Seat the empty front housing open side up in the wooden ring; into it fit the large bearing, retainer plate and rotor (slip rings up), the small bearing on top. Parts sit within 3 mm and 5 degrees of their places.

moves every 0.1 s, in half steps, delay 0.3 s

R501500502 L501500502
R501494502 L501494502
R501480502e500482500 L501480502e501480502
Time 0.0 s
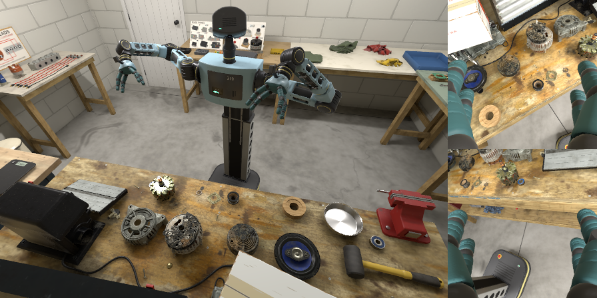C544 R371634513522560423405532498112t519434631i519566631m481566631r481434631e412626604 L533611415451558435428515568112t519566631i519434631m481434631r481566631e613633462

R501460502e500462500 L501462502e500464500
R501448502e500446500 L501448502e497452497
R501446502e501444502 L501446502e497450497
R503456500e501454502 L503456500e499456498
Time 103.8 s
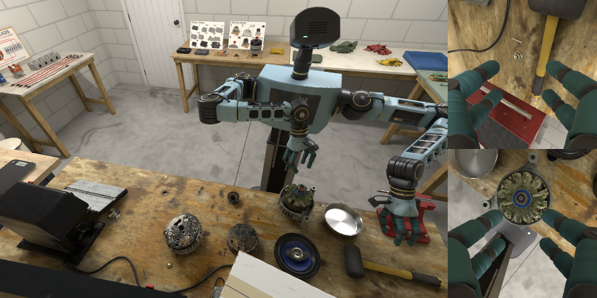C544 R566655387517594470407505463040t519472631i519528631m481528631r481472631e481608416 L631671323503585447512552584048t519532631i519469631m481469631r481531631e688616401

hold
hold
hold
hold
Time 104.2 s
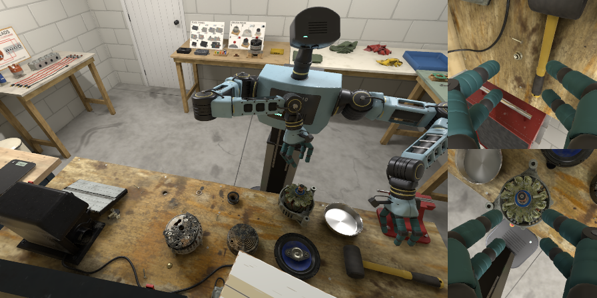C544 R565653389520592465407506462040t519472631i519528631m481528631r481472631e478607417 L631671323503585447512552584048t519532631i519469631m481469631r481531631e688616401

hold
hold
hold
hold
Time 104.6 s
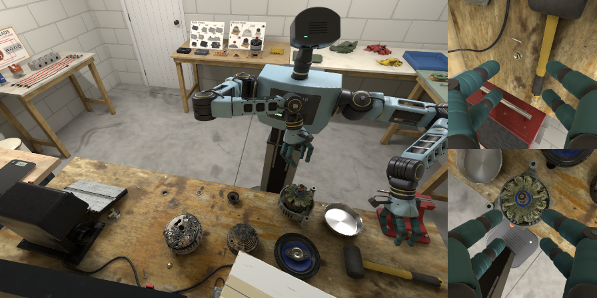C544 R565653389520592465407506462040t519472631i519528631m481528631r481472631e478607417 L631671323503585447512552584048t519532631i519469631m481469631r481531631e688616401

hold
hold
hold
hold
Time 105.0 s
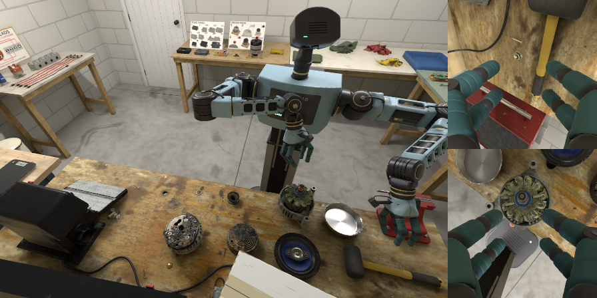C544 R565653389520592465407506462040t519472631i519528631m481528631r481472631e478607417 L631671323503585447512552584048t519532631i519469631m481469631r481531631e688616401

done
